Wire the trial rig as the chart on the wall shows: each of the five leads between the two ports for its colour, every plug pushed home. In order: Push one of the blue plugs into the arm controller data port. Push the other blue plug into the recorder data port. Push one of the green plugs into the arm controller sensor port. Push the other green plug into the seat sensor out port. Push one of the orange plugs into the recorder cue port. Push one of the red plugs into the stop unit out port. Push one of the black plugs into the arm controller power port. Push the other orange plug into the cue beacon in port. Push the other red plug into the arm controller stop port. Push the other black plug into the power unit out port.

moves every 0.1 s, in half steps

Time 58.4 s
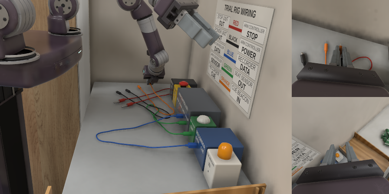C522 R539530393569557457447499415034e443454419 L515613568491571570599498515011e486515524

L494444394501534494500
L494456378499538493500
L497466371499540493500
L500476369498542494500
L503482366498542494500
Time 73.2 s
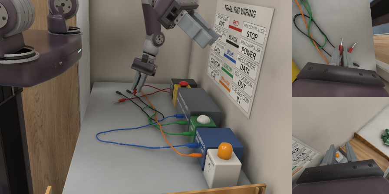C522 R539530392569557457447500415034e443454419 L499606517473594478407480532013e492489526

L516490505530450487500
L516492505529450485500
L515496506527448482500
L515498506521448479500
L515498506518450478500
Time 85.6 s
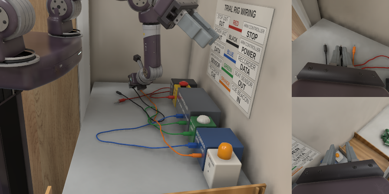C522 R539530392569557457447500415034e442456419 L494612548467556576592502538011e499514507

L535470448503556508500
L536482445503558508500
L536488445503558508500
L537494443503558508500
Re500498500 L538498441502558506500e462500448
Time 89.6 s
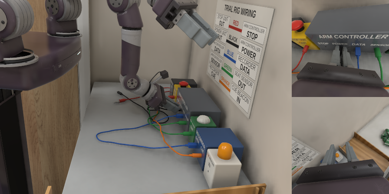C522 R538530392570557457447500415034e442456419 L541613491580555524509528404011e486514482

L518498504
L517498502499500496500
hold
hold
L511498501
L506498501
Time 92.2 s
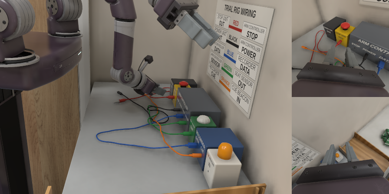C522 R539530392569558457447500415034e442456419 L524602512561546564564519425034e481507478

L465502585496436488500
L463504587494434489500
L465506585494434489500
L465508585493436491500
L462512582491436492500
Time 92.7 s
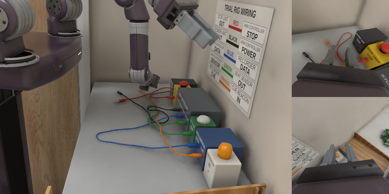C522 R539530392570558457447500415034e442455419 L515604535519547586596508474034e489510489

L462516582490436490500
L462520582490436490500
L463528579488440491500
L465536572488448491500
L475534552492466493500
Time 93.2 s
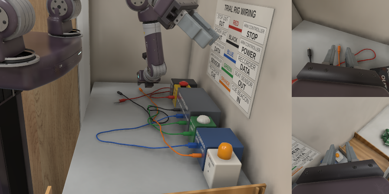C522 R539530392570557457447500415034e442455419 L506612556478556579596500527034e497514509

L485528529496482498500
L491516512
hold
hold
hold
L498498501
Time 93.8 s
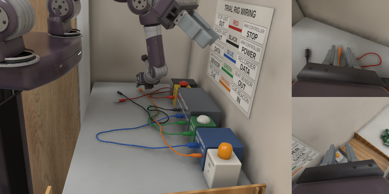C522 R539530392570557457447500415034e442455419 L505615559474557578595501532034e498517514

hold
hold
hold
L496506505
L497514512500500497500
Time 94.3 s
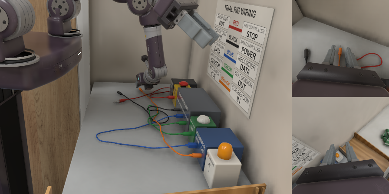C522 R539530392569557457447500415034e442455419 L505616560474557578595500532034e498518514

L498524514
L500528513
L498522507
L498512501
hold
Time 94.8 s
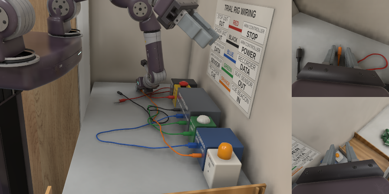C522 R539530392570557457447500415034e442455419 L505621562474557578595499532034e498523516

hold
hold
L497502500498502501466
hold
L494502499
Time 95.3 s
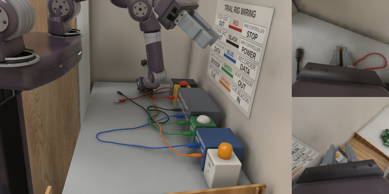C522 R539530392569558457447500415034e442455419 L505621562475557578595499531011e498523516

hold
hold
hold
hold
L495488494
L497470482498502501500
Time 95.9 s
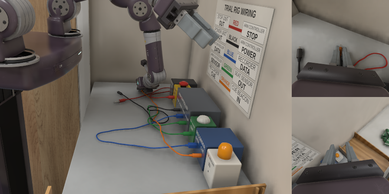C522 R539530392569557457447500415034e442455419 L505620562475557578595500531011e498522515

L499446456499510498500
L494434426497518500500
L491438401496526501500
L490452382496534501500
L489468375496538501500
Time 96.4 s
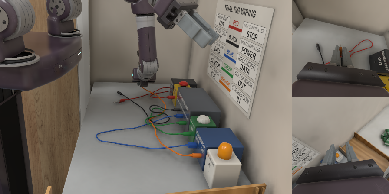C522 R539530392569557457447500415034e442455419 L504607543490560579599499513011e491505497

L489480372494540502500
L489490372492542503500
L490494369492544503500
L489498367491544502500
L489500367491544502500
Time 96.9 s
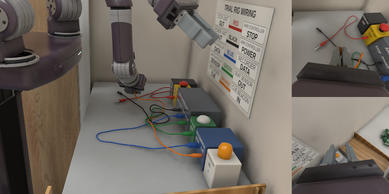C522 R539530392569558457447500415034e442455419 L500603503524564573595500469011e474499472

L492500365491544502500
L496502364491544502500
L500502363493544501500
L504502361492546499500
L510502359490546497500
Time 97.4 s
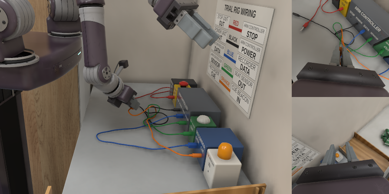C522 R539530392569558457447500415034e442455419 L500603465550569553574497433011e458500457

L514502361489544496500
L519500367488542494500
L521500380490538493500
L517500414492528493500
L512498447494518495500
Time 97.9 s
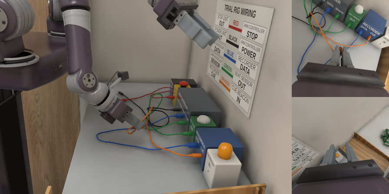C522 R539530392569558457447500415034e442455419 L504603433568568527547489412011e452505450

L508498474
hold
hold
hold
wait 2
L498498504
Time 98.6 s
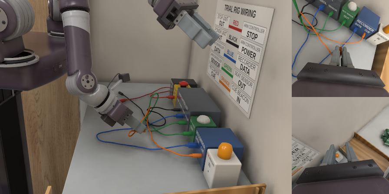C522 R539530392569558457447500415034e442456419 L505603429569568524543487411011e452506449

hold
hold
hold
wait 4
L503498490498504497500
L509498473496508495500
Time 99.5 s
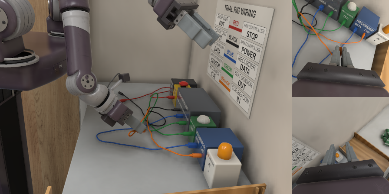C522 R539530392569558457447500415034e442456419 L505603429570568523543487411011e452506449

L521498449495514494500
L532500427493522491500
L543504419490524487500
L554508416490524487500
L564512426491524489500
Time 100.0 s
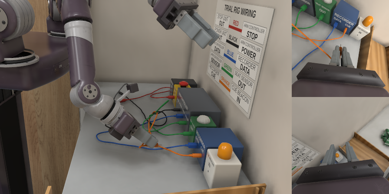C522 R539530392569557457447500415034e442455419 L516605409578562506525478406011e454516446

L572516437491522489500
L580522453493516491500
L582524469494512492500
L569522485
L548516496498504497500
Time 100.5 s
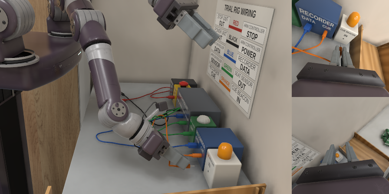C522 R539530392569558457447500415034e442455419 L537611397582556494512473404011e464534447

L528508501
L514504502499502498500
L504500502
hold
hold
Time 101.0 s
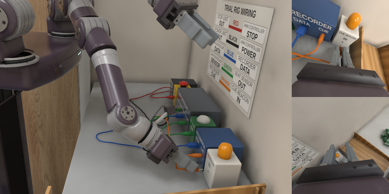C522 R539530392569558457447500415034e442455419 L541612397583555493510473404011e466537448

hold
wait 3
L503500498
L506500495
L513500497499502498500
L519500498
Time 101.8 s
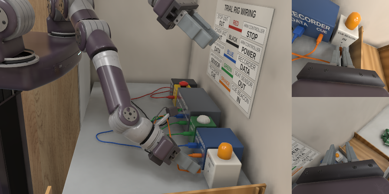C522 R539530392569558457447500415034e442455419 L543613396583555492509473404011e467540448

L517498499
L511498501
hold
hold
hold
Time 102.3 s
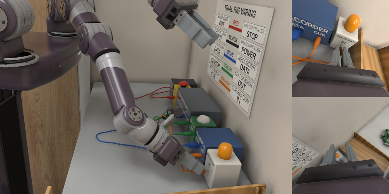C522 R539530392570557457447500415034e442455419 L546613396583555492509472404011e468542449

L505498504
L510498503
L516500505
L521500504
L524498504
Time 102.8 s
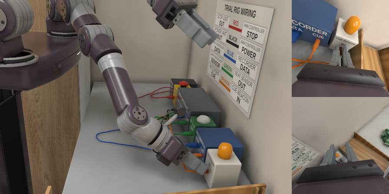C522 R538530392570557457447500415034e442455419 L548613396583555492509473404011e469543449

L521498504
L518498504499500498500
hold
hold
L511498504
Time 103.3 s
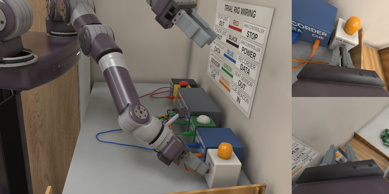C522 R538529392570557457447500415034e442456419 L548613396582556491508473404011e470543450

L505498504
L500498503
L494498502
hold
hold
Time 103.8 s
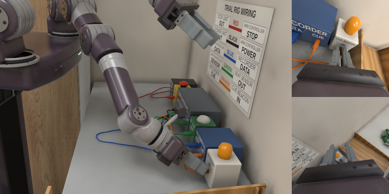C522 R539530392569558457447500415034e442455419 L548613396583555491508472404011e469542450

hold
L494498502500500500523
hold
hold
hold
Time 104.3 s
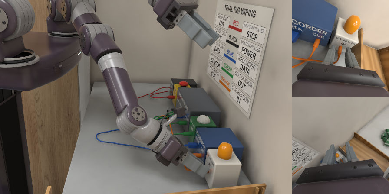C522 R539530392570557457447500415034e442455419 L548613396583555491508472404034e469542449

L492492503
L484480505
L466458506506504501500
L442432510511508501500
L422414517517512502500
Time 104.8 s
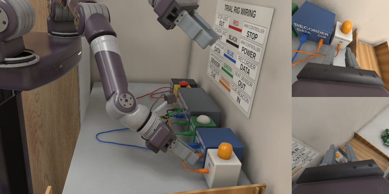C522 R539530392569558457447500415034e442455419 L538602398582556490504477403034e466528448

L413406524522518503500
L409404532528522504500
L408408538532526506500
Re500500500 L407414544538530506500e453376531
L408420551540534507500
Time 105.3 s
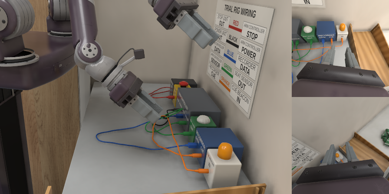C522 R539530392569558457447500415034e442456419 L513578407577562486478505403034e453492455

L418432561543538507500
L433452574546542510500
L451472581544544511500
L466488587543546513500
L477502591542546515500
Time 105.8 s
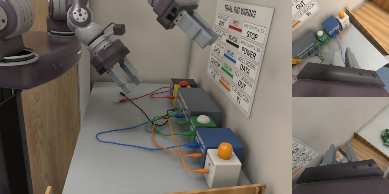C522 R539530392570558457447500415034e442456419 L498569428564575482439536430034e446470471

L485514595541548517500
L492524597536550517500
L495530602533552520500
L496536606530552522500
L496542609527552522500
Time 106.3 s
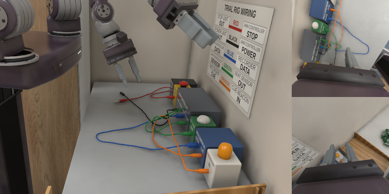C522 R539530392570557457447500415034e442456419 L497577455541589481409537481034e452463487

L496544612524554524500
L495546618518554527500
Re500498500 L493550622514554527500e525540569
L490552624510556530500e554532554
Re500498500 L487554624505556529500e573536555
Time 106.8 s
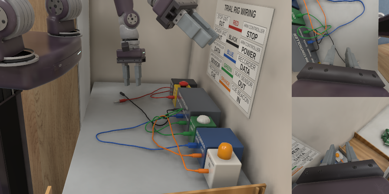C522 R539530392570557457447500415034e442455419 L496590488507598480407513535034e460472505

L484556621499554528500
L480560619493554530500
L476562617489552531500
L473564609485548529500
L471568596481542525500
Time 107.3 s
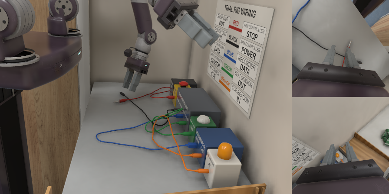C522 R539530392570557457448500415034e442455419 L490607519469591474434499575034e480489525

L473562569483530518500
L480548536490518510500
L487528513496508505500
L494512502
hold
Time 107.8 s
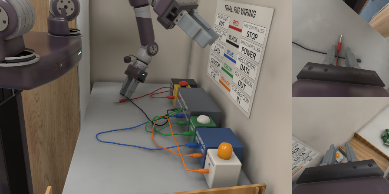C522 R539530392570557457447500415034e442455419 L486616526459586471443500582034e486503535

hold
hold
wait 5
L498498497
hold
L499498498
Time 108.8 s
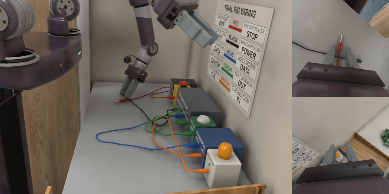C522 R539530392569557457447500415034e442455419 L487616526459587471443500582034e486503534

hold
hold
L495506496500502500500
L491512492
L490520490502504499500
L493526491
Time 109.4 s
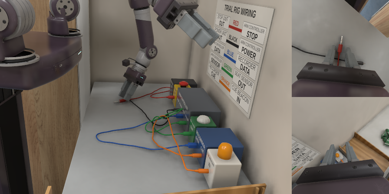C522 R539530392569557457447500415034e442455419 L485620525458587473445500583034e487505533

L495520494500502500500
L496510498
L497504500
hold
hold
hold
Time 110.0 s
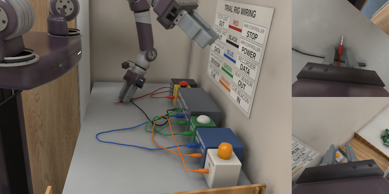C522 R539530392570557457447500415034e442455419 L485622524458587473445500584034e487507533

L497504500500500500466
hold
hold
hold
hold
hold
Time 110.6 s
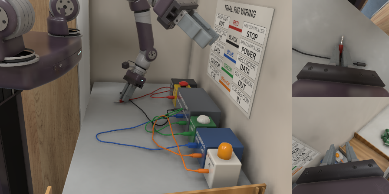C522 R539530392569557457447500415034e442455419 L485622524458587473445500584013e487507533

L498488497500496500500
L501472494499490498500
L509458488496476498500
L517452482494458499500
L521458479493446501500
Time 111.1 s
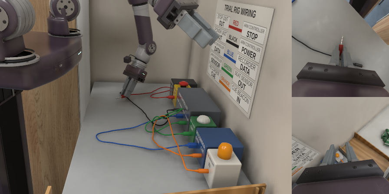C522 R539530392569557457447500415034e442455419 L487614522465586464430502572013e484500534

L526472478490442500500
L528482478490438500500
L528486478491438502500
L527490479491438505500
L526494478491438505500
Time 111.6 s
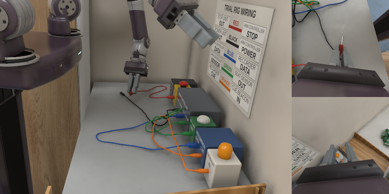C522 R539530392569557457447500415034e442455419 L495609516490582444403503522013e480497539

L528496481492440503500
L527498482492438506500
L527500482493438508500
L526502485493440508500
L526502485493440508500
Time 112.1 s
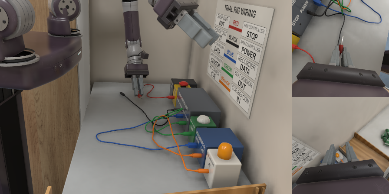C522 R539530392569557457447500415034e442455419 L503609511519579441406496465013e476497538

L526502485495440509500
L526502488494440512500
L526504488494438512500
L527504486495438509500
L529504488496440511500
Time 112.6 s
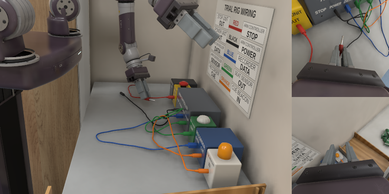C522 R539530392569557457447500415034e442455419 L511611507541579454441484421013e474498530

L530506490494440512500
L533508490494440512500
L537510492494440512500
L539510492494442512500
L539510492495456509500
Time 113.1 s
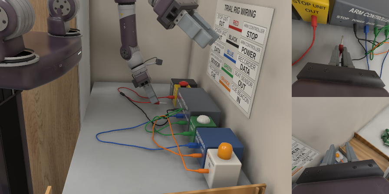C522 R539530392569557457447500415034e442455419 L522613505551582475495474404013e475499518

L535508496496472505500
L523504500498486501500
L510502500500494500500
hold
hold
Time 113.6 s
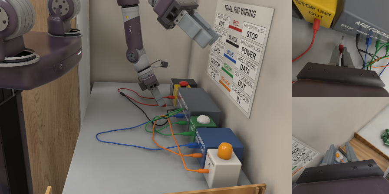C522 R539530392569557457447500415034e442455419 L527615504552583481509472404013e477501515

hold
hold
hold
hold
hold
L503498500
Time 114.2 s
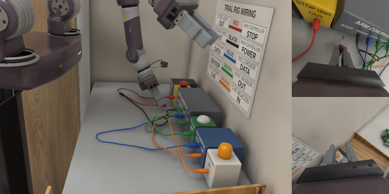C522 R539530392569557457447500415034e442455419 L527615504552583481509472404013e477501515

L507496502
L511494501500500497500
L517494502
L520494503500498497500
L517496502500498497500
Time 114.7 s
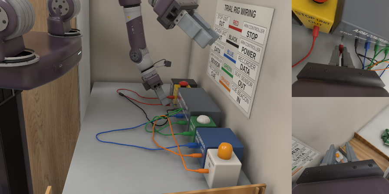C522 R539530392569557457447500415034e442455419 L532614505554582481510472404013e478502515

L511498501500500497500
L508498501
hold
hold
hold
hold
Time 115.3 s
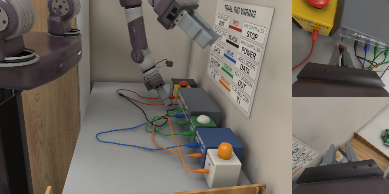C522 R539530392569557457447500415034e442455419 L534614505554582481509472404013e478502515

L503498500
L508498501
L517498502
L524498502
L531498504
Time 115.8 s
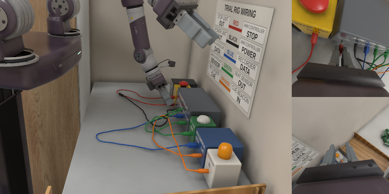C522 R539530392570557457447500415034e442455419 L536614505553582481509472404013e480503515

L531496504
L536496505
L535498503
L522498503
hold
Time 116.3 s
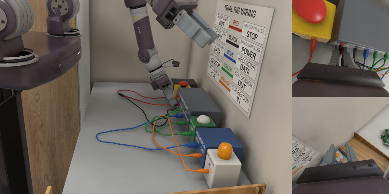C522 R538530392570557457447500415034e442455419 L540614505552583481509472404013e483503516

hold
hold
L511498501
L506498501
L500498500
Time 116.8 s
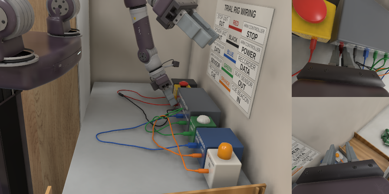C522 R539530392570557457447500415034e442455419 L540614505553583481509472404013e482503516

L494498499
L493498501
hold
hold
L493498501500500500521
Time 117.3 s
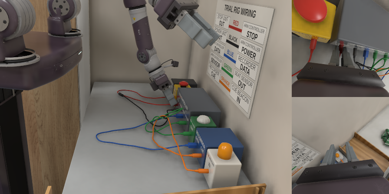C522 R539530392569557457447500415034e442455419 L540614505554582481509472404013e481503516

hold
hold
hold
L493492501500498500500
L482482506500496503500
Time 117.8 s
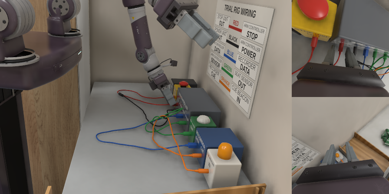C522 R539530392569558457447500415034e442455419 L538613505554582482510472404034e480502516

L464474515499486511500
L445468527498470524500
L436472532500458533500
L437482533501450537500e485460494
L443490534504446535500
